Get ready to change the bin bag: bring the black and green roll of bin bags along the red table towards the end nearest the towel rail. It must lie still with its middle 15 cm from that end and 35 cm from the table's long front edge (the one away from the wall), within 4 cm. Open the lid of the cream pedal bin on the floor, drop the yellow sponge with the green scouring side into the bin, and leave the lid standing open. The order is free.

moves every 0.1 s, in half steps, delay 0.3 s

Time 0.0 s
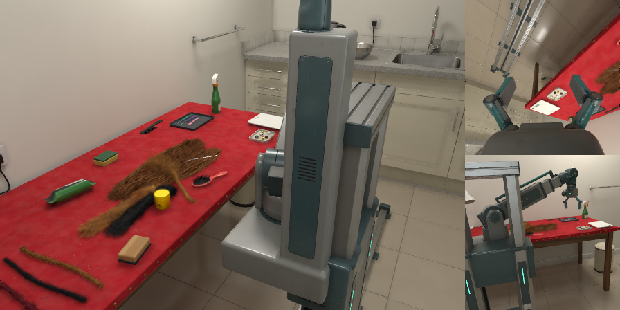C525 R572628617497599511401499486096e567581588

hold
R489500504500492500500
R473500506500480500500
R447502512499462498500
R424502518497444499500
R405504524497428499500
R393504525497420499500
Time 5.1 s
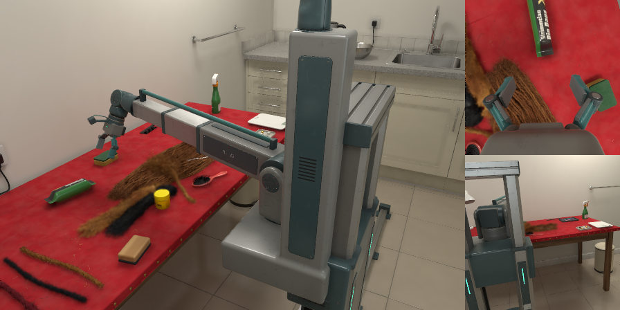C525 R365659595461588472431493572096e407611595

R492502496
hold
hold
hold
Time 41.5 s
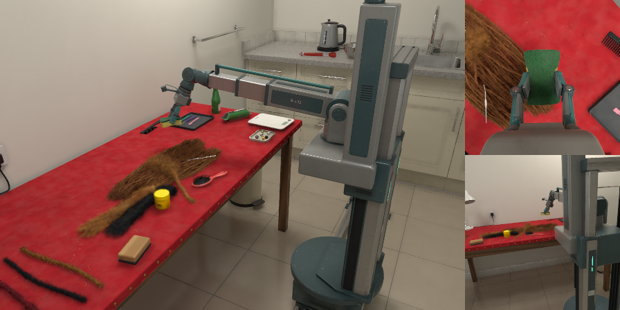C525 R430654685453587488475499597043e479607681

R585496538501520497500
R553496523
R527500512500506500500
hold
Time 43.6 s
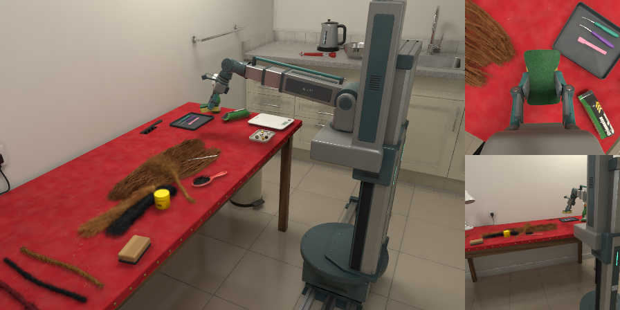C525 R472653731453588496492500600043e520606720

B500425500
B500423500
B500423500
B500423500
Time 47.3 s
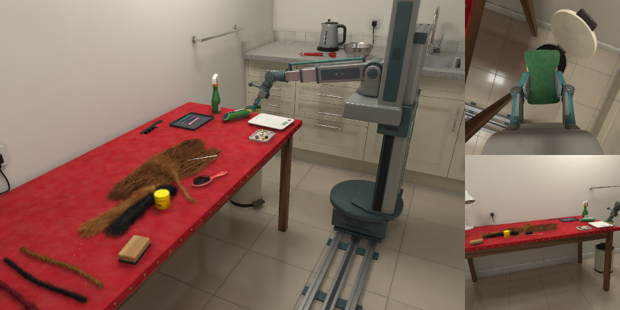C525 R532704847453588508517500599043e580651830

R488640508500520500500
R487640511502520499500
R485640513500520500500
R483638514500520500500
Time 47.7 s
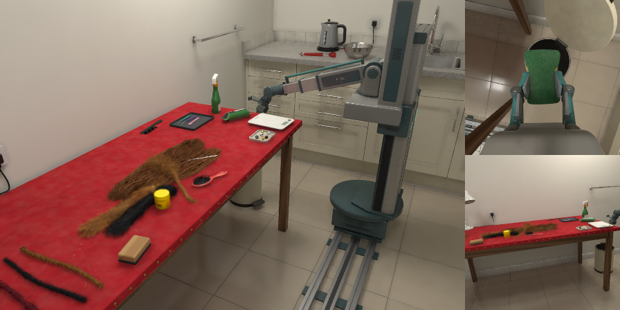C525 R531727848454588513528500596043e577671829

R480638515500520500500
R478638515500520500500
R474638517500520500500
R472636519500520500500
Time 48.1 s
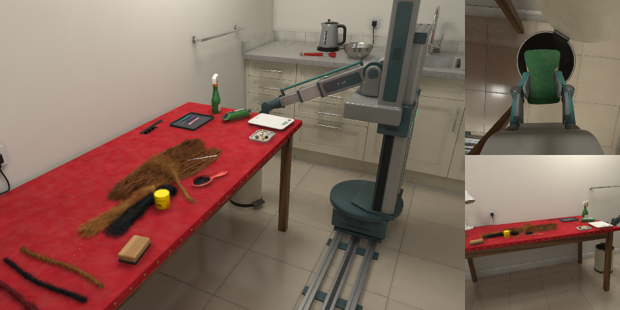C525 R528751850456588519539500592043e572692829

R471630522500518500500
R471624522500518500500
R474604519500514500500
R478580515500512500500
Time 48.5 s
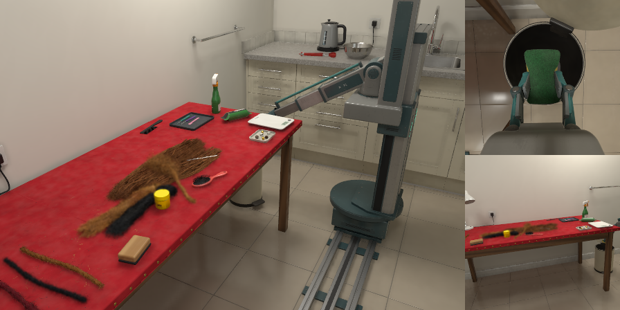C525 R524773853458588524549500587043e565713830

R488548508
R495522504
hold
R500502500
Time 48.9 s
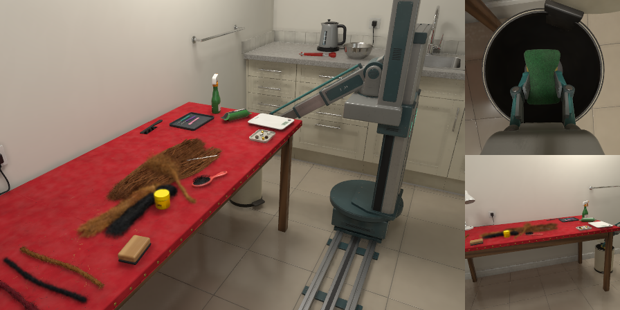C525 R519790856460588527556500583043e560727831

hold
hold
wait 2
R499500498
hold
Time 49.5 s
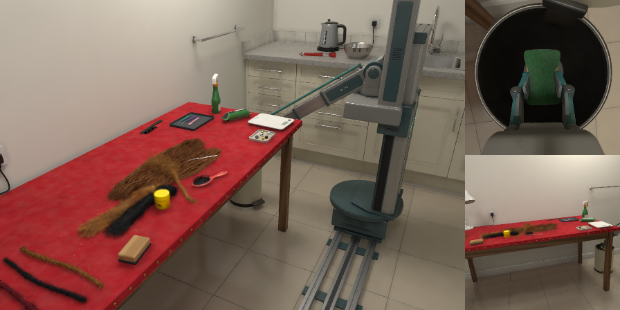C525 R519792856460588527557500582043e560727831

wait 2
R500500500500500500540
R500500500500500500540
R500500500500500500540
R500500500500500500538
hold
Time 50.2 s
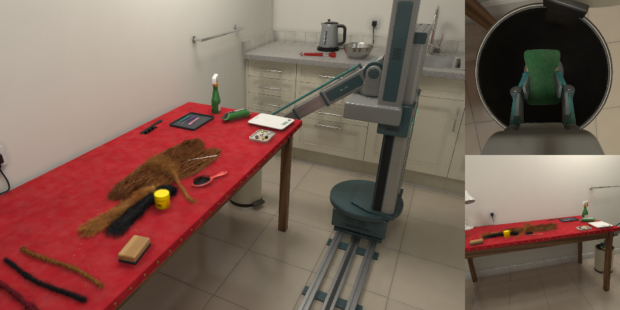C525 R519792856460588527557500582047e560727831

hold
hold
hold
R500496500
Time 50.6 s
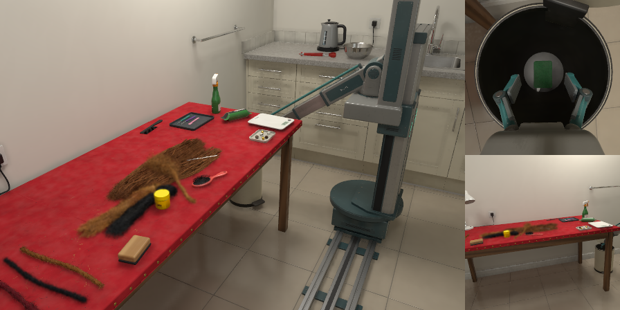C525 R519792856460588527557500582090e560727831

R505478496
R514454491
R524420482
R534396475
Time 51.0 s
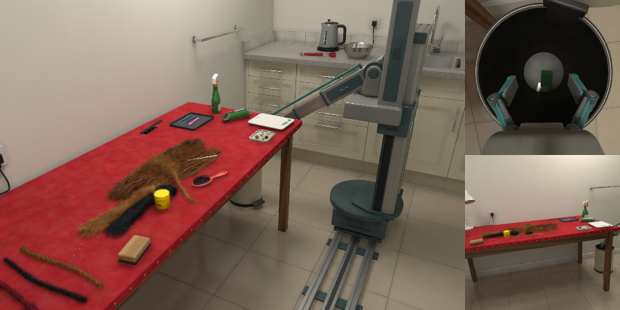C525 R519792856460588527557500582090e560727831

R546380467
R559378461
R569382453
R577390446
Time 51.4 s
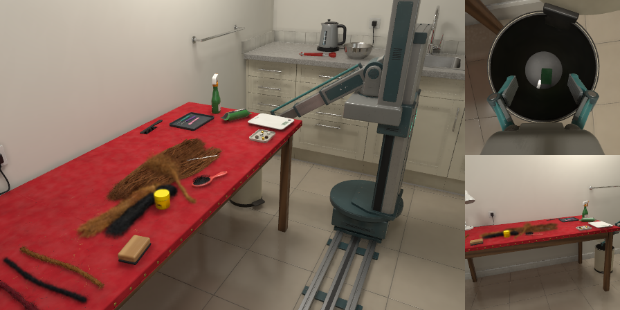C525 R523779853460588527557500582090e565713827

R582398441
R582404441
R576418447
R560434458
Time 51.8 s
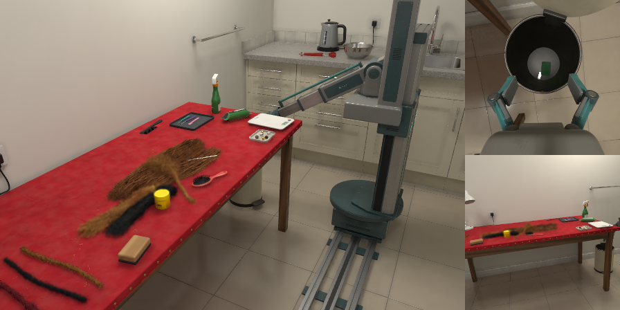C525 R534759845460588527557500582090e578695819

R538458473
R519480488
hold
hold
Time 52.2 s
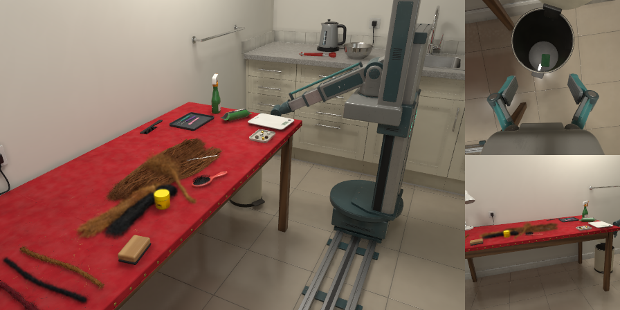C525 R546746837460588527557500582090e590683811

hold
hold
hold
hold
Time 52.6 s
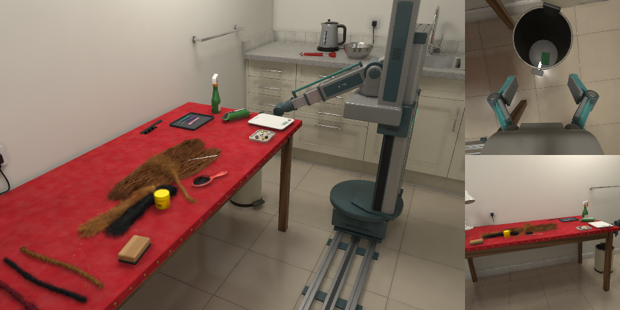C525 R548744836460588527557500582090e590682811

hold
hold
hold
hold
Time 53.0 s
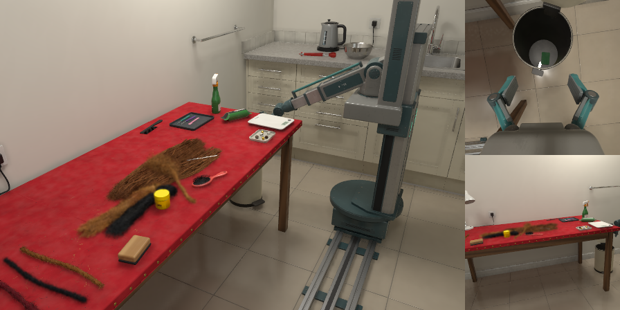C525 R548744836460588527557500582090e590683811

hold
hold
hold
hold
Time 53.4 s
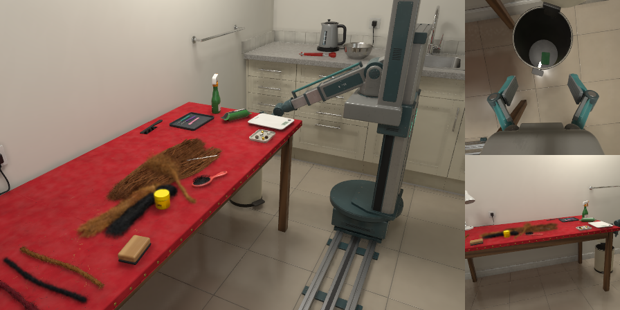C525 R548744836460588527557500582090e590683811

done
